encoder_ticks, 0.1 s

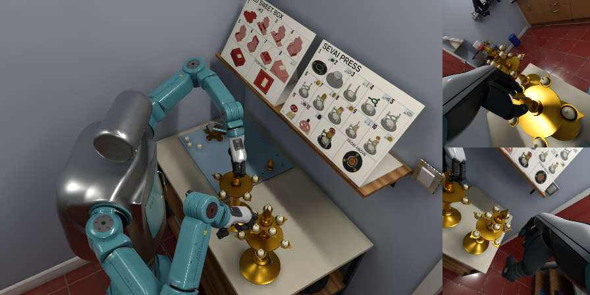R joints 89 52 -43 123 83 -100 38, 428 -203 418, 0 0 -100, 90 44 0, 31, tips 16 15 107, 16 78 107, 6 43 74. L joints 117 55 -103 120 106 -51 -7, 422 136 303, 0 0 -100, -37 93 0, 25, tips 16 -27 124, 24 -66 125, 6 -67 125. Torso joints 324. Base. Camera 420 -787 1347, -4 70 -71, 100 5 -1
3062,2641,1560,3447,2997,916,2485,31,16,15,107,16,78,107,6,43,74,3374,2676,875,3409,3252,1468,1967,25,16,-27,124,24,-66,125,6,-67,125,324,0,0,2048

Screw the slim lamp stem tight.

3067,2640,1562,3445,3001,912,2486,30,16,15,107,16,78,107,6,43,74,3281,2629,976,3285,3431,1332,1587,10,16,-39,122,23,-59,123,6,-61,123,322,0,0,2048
